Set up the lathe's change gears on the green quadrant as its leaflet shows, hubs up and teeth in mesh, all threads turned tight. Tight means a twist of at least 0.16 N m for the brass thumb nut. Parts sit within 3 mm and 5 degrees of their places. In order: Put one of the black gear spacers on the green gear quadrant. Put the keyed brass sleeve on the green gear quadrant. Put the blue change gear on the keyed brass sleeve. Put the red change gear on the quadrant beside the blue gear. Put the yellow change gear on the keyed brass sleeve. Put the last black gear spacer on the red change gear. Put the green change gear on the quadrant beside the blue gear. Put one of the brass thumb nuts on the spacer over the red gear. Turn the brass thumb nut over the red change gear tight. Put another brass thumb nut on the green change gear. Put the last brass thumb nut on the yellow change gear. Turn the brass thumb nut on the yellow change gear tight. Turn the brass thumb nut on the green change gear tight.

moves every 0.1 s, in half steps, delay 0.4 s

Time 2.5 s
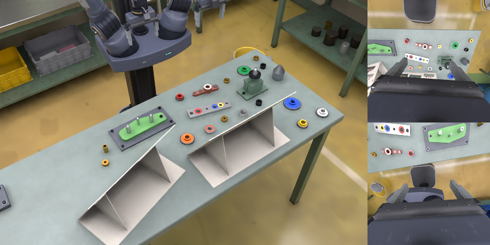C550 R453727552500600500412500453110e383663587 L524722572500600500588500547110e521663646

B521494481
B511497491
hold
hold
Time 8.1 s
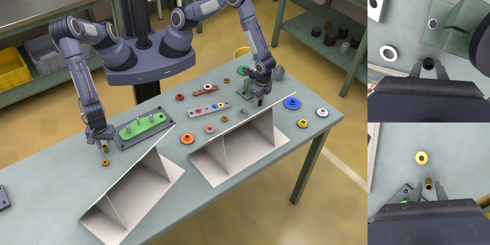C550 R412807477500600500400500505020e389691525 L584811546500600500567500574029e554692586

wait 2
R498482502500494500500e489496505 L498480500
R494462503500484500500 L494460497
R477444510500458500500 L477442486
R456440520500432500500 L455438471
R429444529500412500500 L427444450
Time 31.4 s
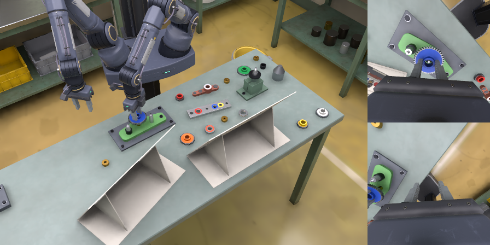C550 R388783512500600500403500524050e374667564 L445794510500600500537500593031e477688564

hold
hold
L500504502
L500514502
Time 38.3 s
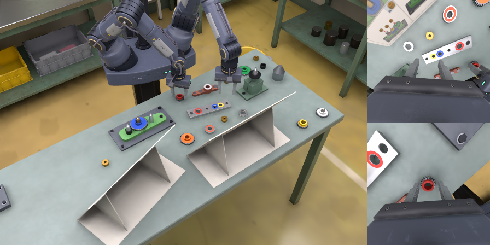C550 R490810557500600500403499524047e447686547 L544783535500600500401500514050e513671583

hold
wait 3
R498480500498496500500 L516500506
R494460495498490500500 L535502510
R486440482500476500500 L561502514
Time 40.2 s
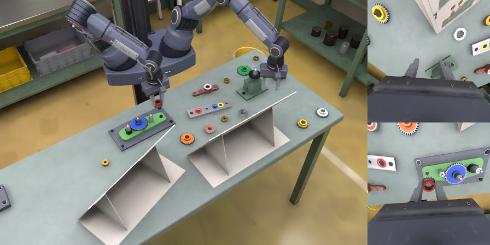C550 R464783517500600500419500441031e402680534 L600787546500600500401500514050e543687580

R495496493500496500500 L547502511
R498498502 L521500506
hold
hold
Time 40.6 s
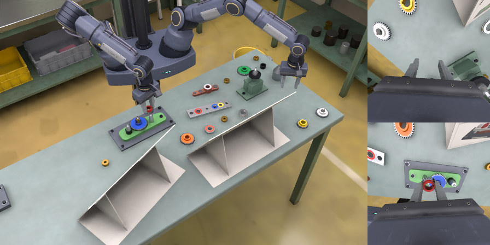C550 R458780507500600500432500426031e396681533 L620789550500600500401500514050e555699580

hold
B500501499
B500509489
B501523473
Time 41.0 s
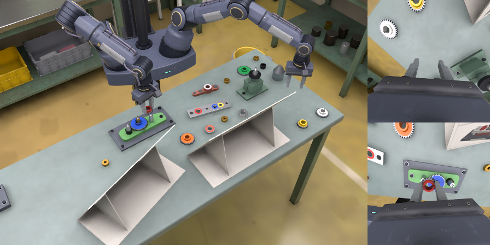C550 R458780507500600500432500426031e396681533 L623789550500600500401500514050e556701580

B503539455
B504550443
B504553439
B503550442
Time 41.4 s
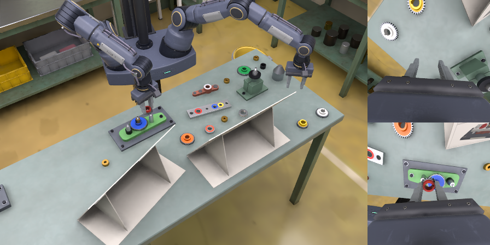C550 R457780508500600500430500429031e397681536 L624789545501600500402501518050e559701578

B502540453
B502527468
hold
hold
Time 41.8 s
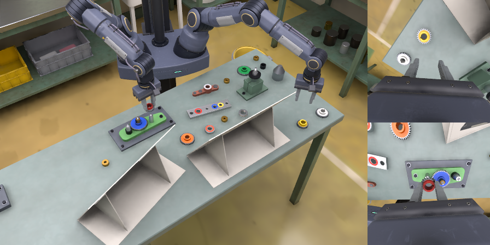C550 R460780512500600500419499441031e404681550 L630790521500600500406500534050e570701564

hold
hold
hold
hold
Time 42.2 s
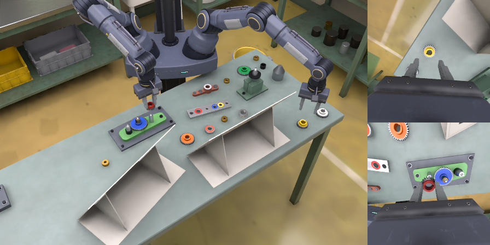C550 R460780513500600500416500446031e406681555 L630789513500600500408500539050e573701559

hold
hold
R498512502 L498510502
R498524502 L498524500
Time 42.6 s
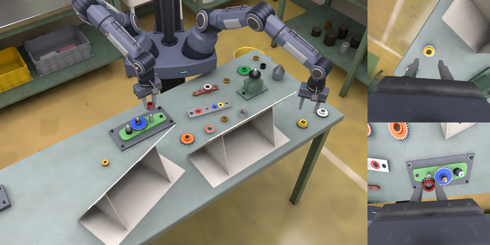C550 R460780513500600500416500446031e406681555 L630789513500600500408500539050e573701559

R498526502 L498540500
R498522502 L498548498
R498520502 L498544500
R498520502 L500532500
R500514502 L500514502
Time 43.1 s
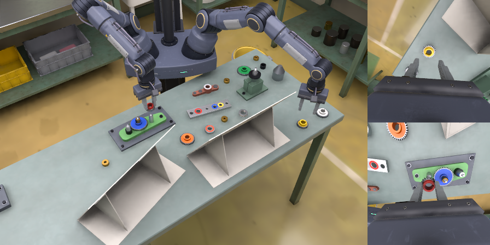C550 R460783513500600500416500446031e407682553 L630793513500600500408500539050e574704558

L498504502
R498500502
hold
hold
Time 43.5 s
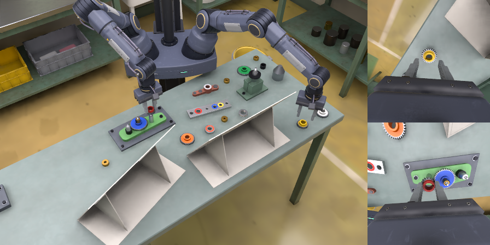C550 R460788513500600500416500446031e408684551 L631802512500600500408500539050e575708556

hold
R496506502
R494512501500502502500
R494518503
R498516502500500500500
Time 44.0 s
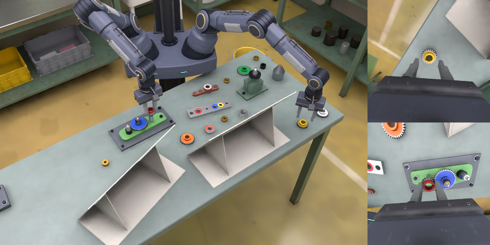C550 R460789513500600500416500446031e408684551 L630802512500600500408500539050e575708556

R498514502
R498510502
R498510504
R498508502
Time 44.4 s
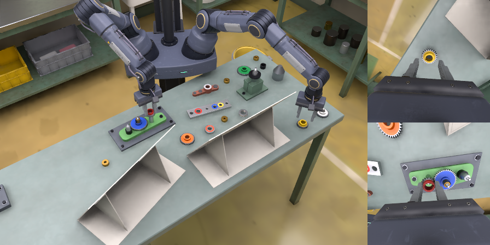C550 R459792513499600500415499447031e408685549 L630802512500600500408500539050e575708556

R498510502
R498510502
hold
R498500502
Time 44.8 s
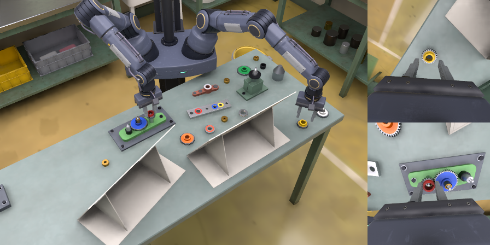C550 R459794513499600500416499446031e409686548 L630802512500600500408500539050e575708556

hold
hold
R498506502
R498514502
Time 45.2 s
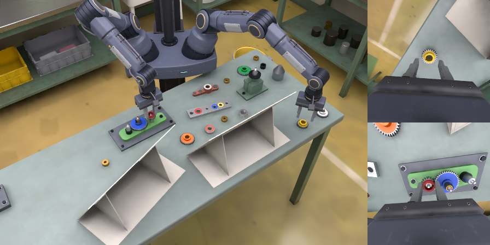C550 R459796513499600500416499446031e409687547 L630802512500600500408500539050e575708556

R498520502
R498518502
R498516502
R498512502
R498508502
R498508502
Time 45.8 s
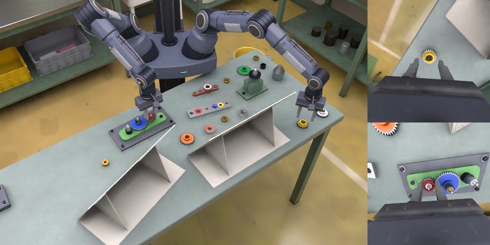C550 R459799513499600500415499447031e410689546 L630802512500600500408500539050e575708556

R498510502
R498510502
R498506502
hold
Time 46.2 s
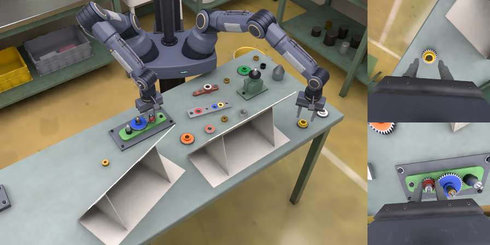C550 R459802513499600500416499447031e411690544 L630802512500600500408500539050e575708556

hold
R498500502500500500516 L496512502
L494524501
L496532502
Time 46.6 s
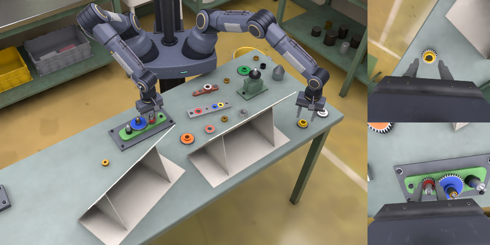C550 R459804513499600500416499446031e411691544 L630802512500600500408500539050e575708556

L498530502
L498524502
L498512502
L498504502
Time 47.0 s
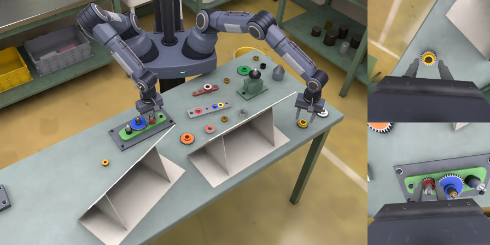C550 R459804513499600500416499446042e411691544 L630806512500600500408500539050e576710555

hold
hold
L498498502500500500460
L498498502500500500460
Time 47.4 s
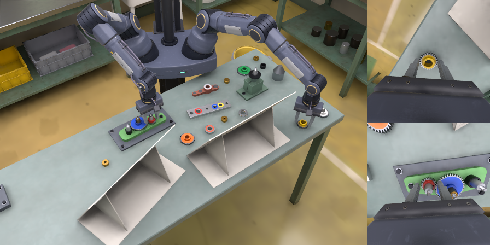C550 R459804513499600500416499446047e411691544 L630810512500600500408500539050e576712555

L500498502500500500460
hold
L498496502500500500460
hold
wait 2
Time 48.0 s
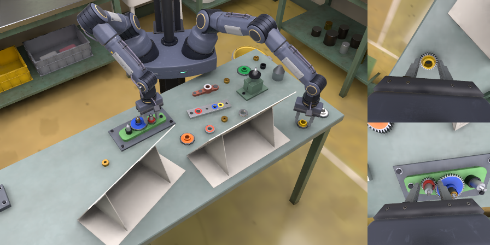C550 R459804513499600500416499446047e411691544 L630810512500600500408500539033e576712555

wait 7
R498482502 L498476504
R498462502 L498454504
R493438505498502500500e479474528 L498426502
R485426511500506500500 L498404502
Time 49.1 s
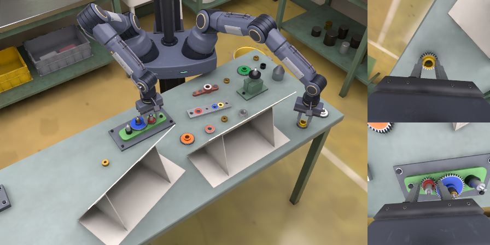C550 R459804513499600500416499446047e411691544 L630810512500600500408500539031e576712555

R455434526500512500500 L496382504
R425450545500520500503 L489370507500504500500
R404468558500524498500 L466372517500514500500
R395482560500526498500 L438390532500524500500
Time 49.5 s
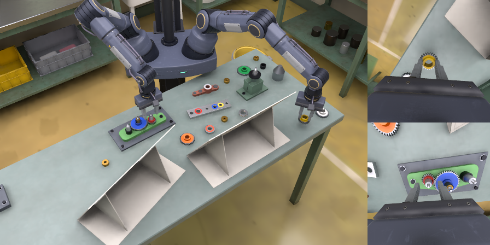C550 R458792514499600499415499448047e407685550 L630797512500600500408500539031e574705557

R395492560502526500500 L411426545500536500500
R395494562502526500500 L392460555500546500500
R397494562500524500500 L383490560502550500500
R399494560500524500500 L379504562502552500500
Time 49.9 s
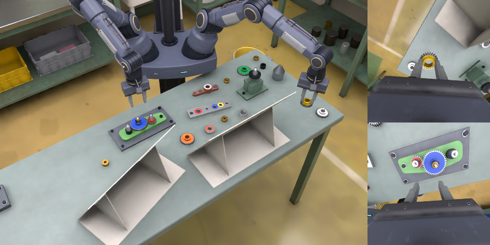C550 R440785525500600499407500462050e397675567 L624772515500600500412500547031e567689565

R410494555500522500500 L379508560502552502500
R421494548500518500500 L374510555500552502500
R438496538502514500500 L371510545500552502500
R457498524502510500500 L370512531500552500500
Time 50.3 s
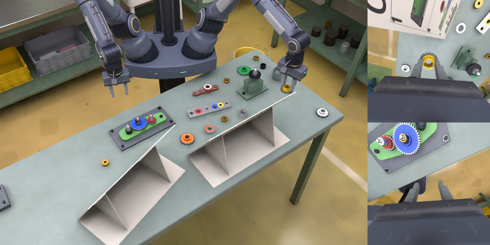C550 R419784537500600500402500480050e393669586 L600768528501600500433501575031e557672582

R479498512500506502500 L368512511502552500500
L367512499502550500500
L367510486500550502500
L372510477500550502500
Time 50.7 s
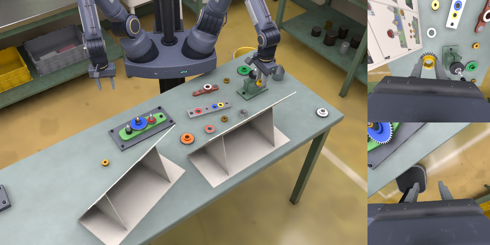C550 R405783545500600500400500491050e394666596 L574770537500600499466501594031e553665597

L368510470500552502500
L371512469500552500500
L369512466500552500500
L373510469500550502500
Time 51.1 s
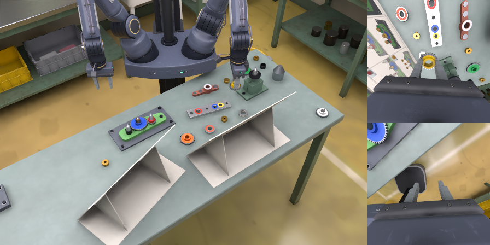C550 R405783546500600500400500492050e394666597 L546773535500600500503500600031e548664595

L371510469500550502500
L373510469498550502500
L373510467498552502500
L374510469500550502500
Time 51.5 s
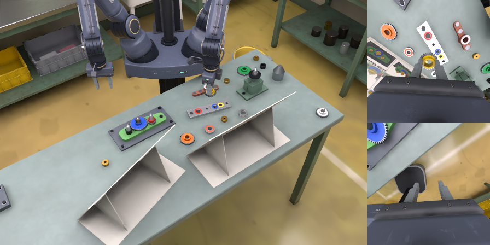C550 R405783546500600500400499492050e394666597 L518776528500600501540499592031e538666584

L373512469500550500500
L371512469500552500500
L371510469500552502500
L376510469498550502500
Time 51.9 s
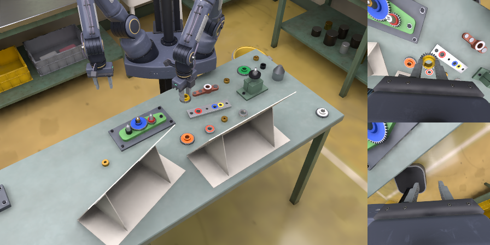C550 R405783546500600500400499492050e394666597 L491778521500600500571500571031e525671573

L382512472498548502500
L396514475500542500500
L422514480500532502500
L441516486500524502500
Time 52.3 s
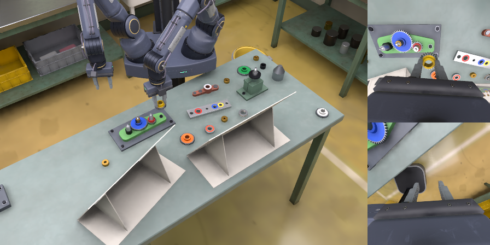C550 R404783546500600500400499492050e394666597 L464781514500600500592500540031e509680563

L469518493498512502500
L490520499498504500500
L502512500
L504506502
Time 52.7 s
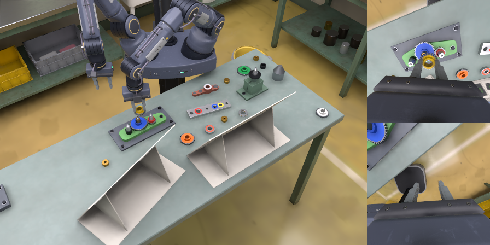C550 R404783546500600500400500492050e394666597 L445785510500600501599500515031e498691557

L504500500
hold
hold
hold
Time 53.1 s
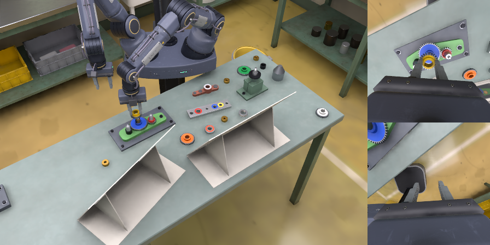C550 R404783546500600500400500492050e394666597 L444788510500600500599500514031e496693556

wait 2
L504498502
R504498504 L506498503
hold
R504498502
hold
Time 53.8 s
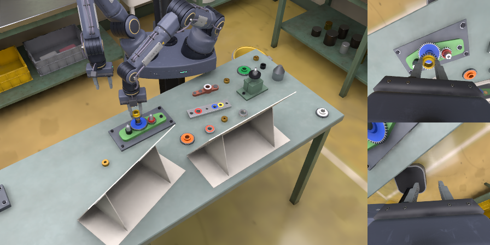C550 R404783546500600500400500492050e394666597 L444788510500600500599500514031e496693556

hold
L502506504
L502514504
L504516502
L504516500
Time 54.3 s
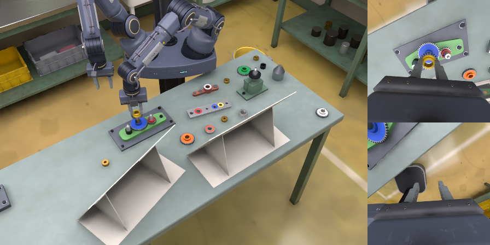C550 R405783546500600500400500492050e394666597 L444788510500600500599500514031e496693556

L502512502
L502510502
L502508502
L502508502
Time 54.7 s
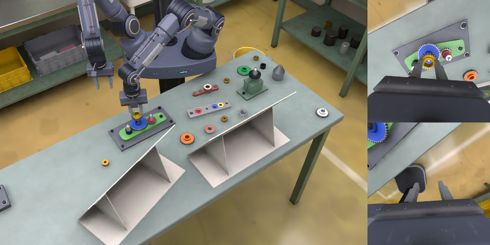C550 R405783546500600500400500492050e394666597 L445791510500600500599500514031e496694555

L502508502
L502510502
L502510502
L502512502
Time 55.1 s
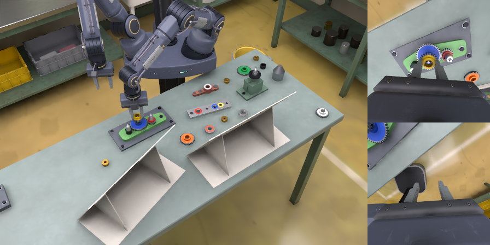C550 R405783546500600500400500492050e394666597 L445794510500600500599500514031e495695555

L502512502
L502510502
hold
hold
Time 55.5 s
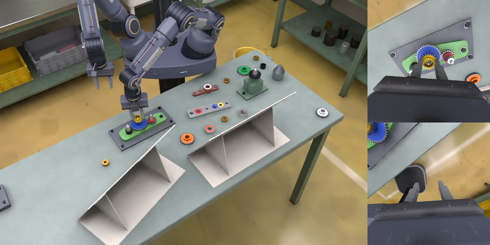C550 R405783546500600500400500492050e394666597 L445797510500600500599500514031e495697554

hold
L502498502500500502516
hold
hold
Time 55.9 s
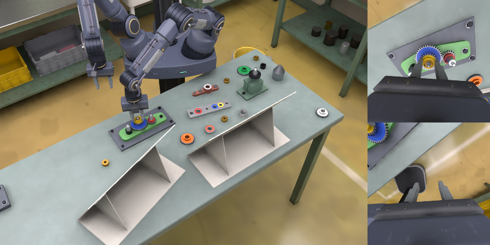C550 R405783546500600500400500492050e394666597 L445799510500600500599500514031e494698553

hold
hold
hold
L502490502
L502472502
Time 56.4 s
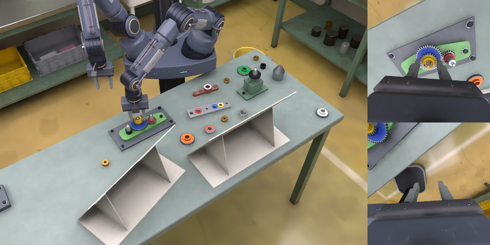C550 R405783546500600500400500492050e394666597 L445799510499600500599501514047e495697553

L511454507e519476508
L531442513e535460514
R512500501500498500500 L560444524e552446521
R528502497500496500500 L589458537e569438529
R549504491500494500500 L610476545e579442532
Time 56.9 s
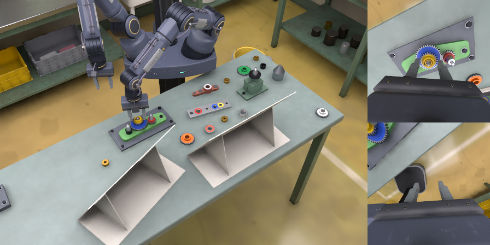C550 R405783546500600500400500492050e394666597 L445795510499600500599501514047e497695555

R572504485500492500500 L618488546e579448532
R593506479500490500500 L616494546e577456534
R607508477500488500500 L614494546
R618510482500486500500 L618494546
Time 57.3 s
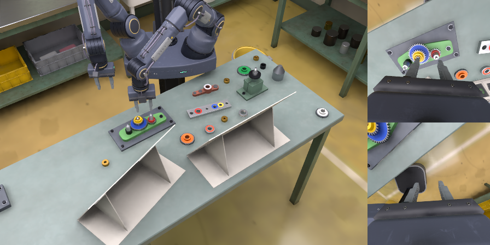C550 R408784545500600500401500490050e394667594 L459785515499600500599501514047e511682560

R620510490500486500500 L616494546
R622512504498486498500e538522421 L610494545
R618512524498486498500e547518430 L596494540
R606510541500486498500e556512445 L579496534500500498500
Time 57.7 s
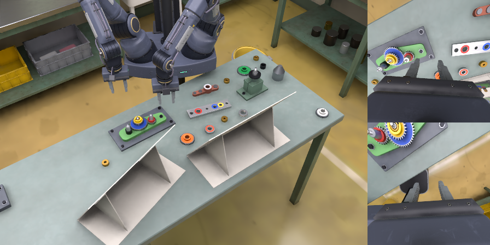C550 R428785540499600500402499482050e395670579 L483784524499600500599501514047e527673569

R591508550500488500500e558508460 L560496526
R570506547500490500500 L537498516
R546502539
R527502527500496498500 L502498502
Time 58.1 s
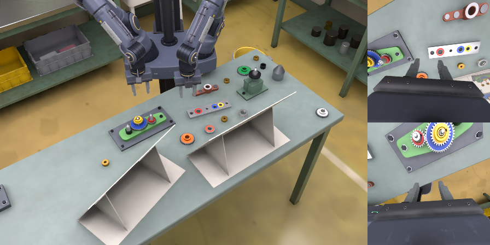C550 R453788542500600500404500472050e405674565 L505783533499600500599501514047e540668578

hold
hold
hold
hold
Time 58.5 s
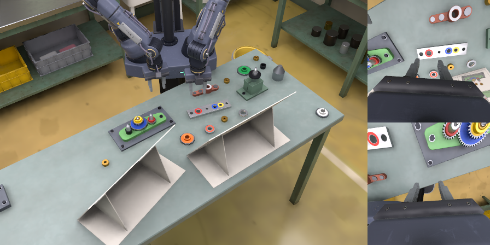C550 R467789551499600500406499467050e414674561 L511783535500600500599500514047e542668580

L500500502
L498500502
hold
hold
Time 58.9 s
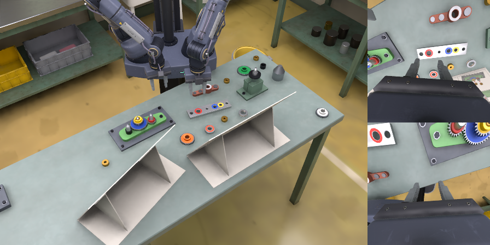C550 R467789551500600500406500466050e414674561 L511783535500600500599500514047e542668580

hold
B498502503
B493508513
B486517528
R504498504 B478526543
